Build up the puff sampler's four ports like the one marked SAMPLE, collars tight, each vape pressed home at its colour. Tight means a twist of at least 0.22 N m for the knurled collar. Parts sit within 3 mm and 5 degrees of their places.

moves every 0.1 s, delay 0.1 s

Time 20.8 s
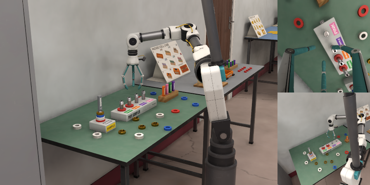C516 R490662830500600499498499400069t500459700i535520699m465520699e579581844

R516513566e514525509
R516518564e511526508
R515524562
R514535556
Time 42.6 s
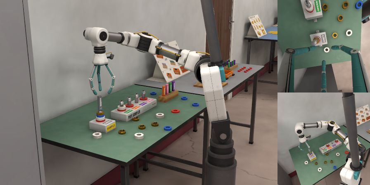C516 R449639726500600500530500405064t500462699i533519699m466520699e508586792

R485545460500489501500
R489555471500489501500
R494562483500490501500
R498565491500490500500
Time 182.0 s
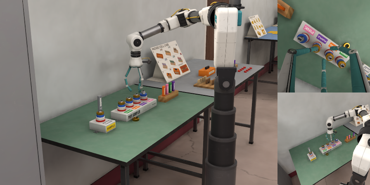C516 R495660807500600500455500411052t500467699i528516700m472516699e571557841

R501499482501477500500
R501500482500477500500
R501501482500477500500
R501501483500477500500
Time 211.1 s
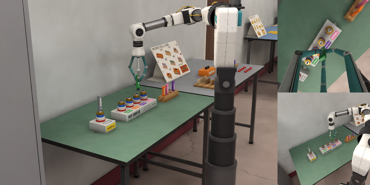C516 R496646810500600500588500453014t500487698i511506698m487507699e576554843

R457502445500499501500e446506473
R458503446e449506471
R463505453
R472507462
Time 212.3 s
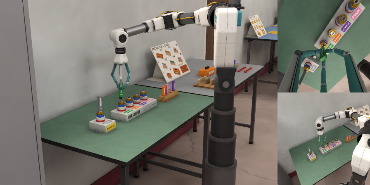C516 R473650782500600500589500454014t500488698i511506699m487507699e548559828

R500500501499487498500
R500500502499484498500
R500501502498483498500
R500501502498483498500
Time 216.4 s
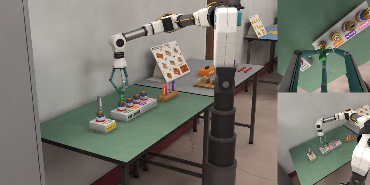C516 R473657783504600497598496481014t500487698i511506698m488509698e547563826

R501497499t500489501i509506501m492504501
R501493499t500484501i515509501m488505501
R501481499t500487501i513507501m489504501
R502468500t500494501i506503501
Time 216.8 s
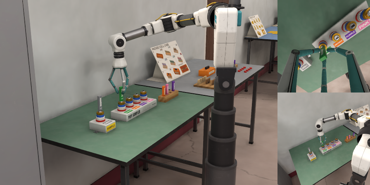C516 R473656783504600497598496481034t500476698i520512699m481513699e547563826

R504452502501502500500
R508444507501503500500m499501500
R520454520501505500500m499501500
R533472534501506500500e538484527
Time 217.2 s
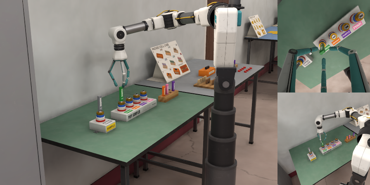C516 R474643784503600497598496480047t500470699i526515700m475515699e549557829

R542493544501507500500
R545507548500507500500
R546515549500507500500
R546518549501507500500
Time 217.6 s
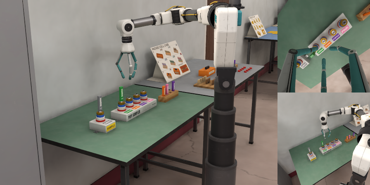C516 R486638798503600498596497472047t500470699i526515700m474515699e563553838

R546518548501507500500
R546518548501506500500
R546517548501506500500
R546518549501507501500
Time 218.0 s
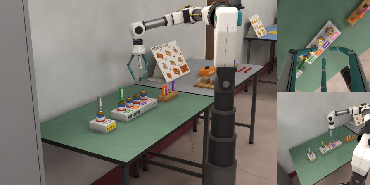C516 R501644815502600498594497465047t500470699i526515700m474515699e582553845

R546517549501507501500
R547518549501507501500
R546517548501507500500
R546518549501507500500
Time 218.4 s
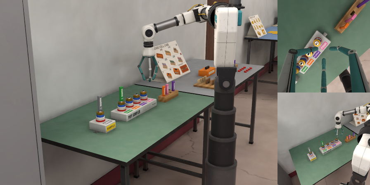C516 R517651832501600499590499457047t500470699i526515700m474515699e600551848

R546518549501507501500
R545519548501506501500
R539518541501506501500
R531517532
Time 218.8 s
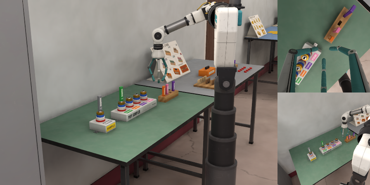C516 R532657849500600500587499450047t500470699i526515700m474515699e613547848

R519512519500503500500
R510506508
hold
hold
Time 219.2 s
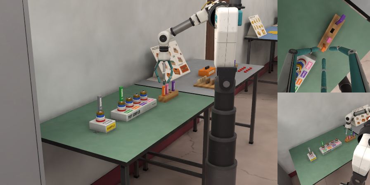C516 R540662857500600500585500447047t500470699i526515700m474515699e618546848

hold
hold
R500508498501498500500t500505500i495497500m504497500
R500518498501496500500
R500530498t500505500i495497500m504498500
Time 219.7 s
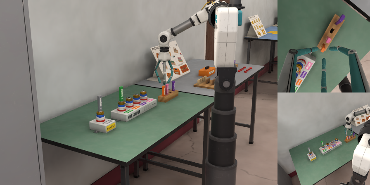C516 R540663857500600500585500447045t500471699i525515700m475515699e618546848

R500536499t500505500i495497500m504498500
R501532499t500505500i495497500m504498500
R501522499t500505500i495497500m504498500
R502511498500500501500t500505500i495497500m504498500
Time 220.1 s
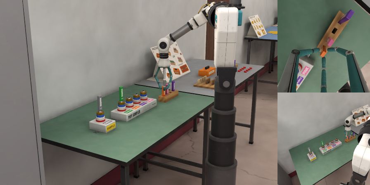C516 R540674857501600500586500450030t500478699i518510700m480511699e612549848

Rt500505500i495497500m504498500
Rt500505500i495497500m504498500
Rt500501500i500499500m504498500
Rt500499500m504498500
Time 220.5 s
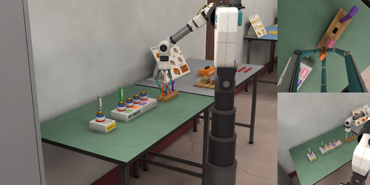C516 R540677857500600500586500450019t500484700i513508700m485509699e611550848

Rm504497500
Rt500504499i494497498m502498499
Rt500510497i489494496m505496497
hold
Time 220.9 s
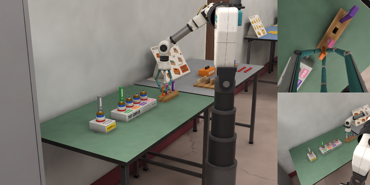C516 R540677857500600500586500450017t500483700i513508700m489507699e611550848

Ri493493497m505496498
Rt500507498i496493498
Rt500506498i498493499m502496499
Rt500505499i499494500m500497500
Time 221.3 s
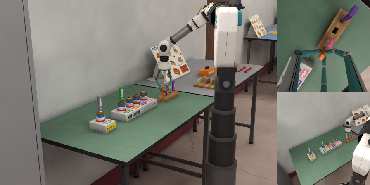C516 R540678857500600500586500450013t500485699i509508699m490507698e611550848

Ri499494499
R500495499
R500490499t500507498
R500480499
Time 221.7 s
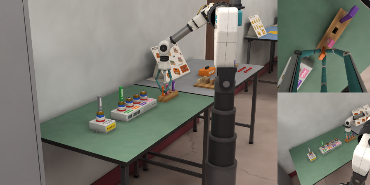C516 R540677857500600500586500450014t500484700i510507699m490507699e611550848

R501467498t500506498i495496498m503497499
R501466498
R501475498
hold
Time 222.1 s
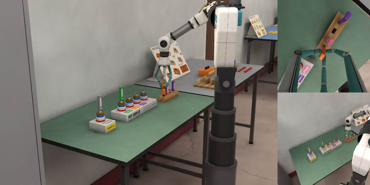C516 R540669857500600500586501450014t500484699i509507699m490507699e615547848

R501496499
hold
hold
R496486494
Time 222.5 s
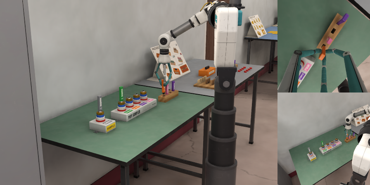C516 R540667857500600500586500450014t500484699i509507699m490507699e616547848

R490475487
R477467474
R467468462
R458473453500501500500i497494498
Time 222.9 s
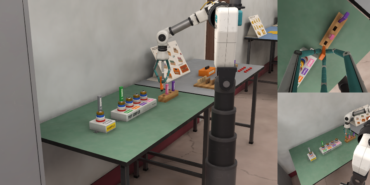C516 R535659852499600500586501450014t500484699i509507699m490507699e616546848

R454478450
R453483448500502499500e456512500
R453486448e451511498
R452487448500502500500e448510495
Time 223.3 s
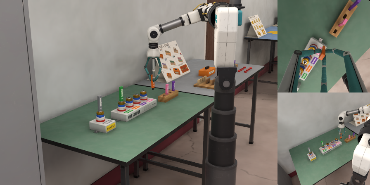C516 R520652836500600500586500448014t500484699i510507699m490507699e605550848

R452488448i496496498e448508493
R453488448500502500500
R453489447
R453491447500502500500
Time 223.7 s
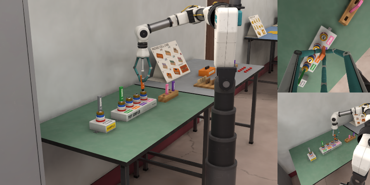C516 R503649819500600500585500447014t500484699i509507699m490507699e587553846

R454494448
R460501455500502501500
R469506464
R482507478
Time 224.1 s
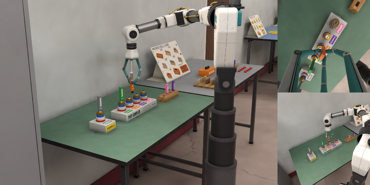C516 R487648803500600500583500445014t500484699i509507699m490507699e568556840

hold
hold
hold
hold
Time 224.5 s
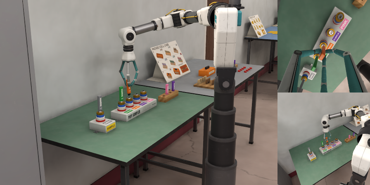C516 R484650799500600500583500445014t500484699i509507699m490507699e562558837

hold
R502502499500499503500
R504505499499497505500
R505507499
R504507499
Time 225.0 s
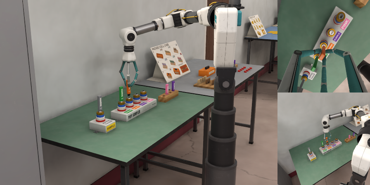C516 R484651799497600500584502446014t500484699i509507699m490507699e564558838

R501507499
R500508499500500501500
R501509499
R502509499
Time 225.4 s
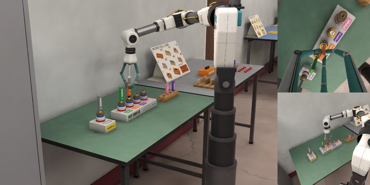C516 R485654799495600499585503447014t500484699i509507699m490507699e565559838

hold
R500502498i497495499m503498499
hold
hold
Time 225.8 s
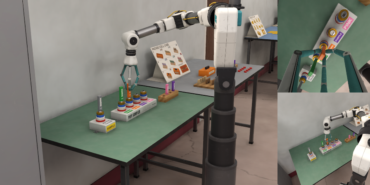C516 R485656799495600499584504447014t500484699i509507699m490507699e565560838

Ri496496498m502497499
Rt500506498i495496497m502496498
R501503499t500512496i487491494m510492495
R501508499t500520493i479486490m519487491
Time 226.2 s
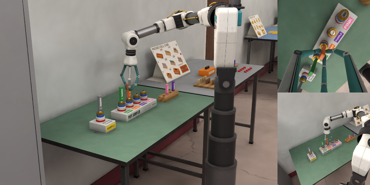C516 R485656799495600499584504447013t500484699i509507699m491507698e565560838

R501511499i481486491
R502512499t500521492i483484491m517486491
R503513499t500523491i481482489m519483489
Rt500524491i478482487m522483488
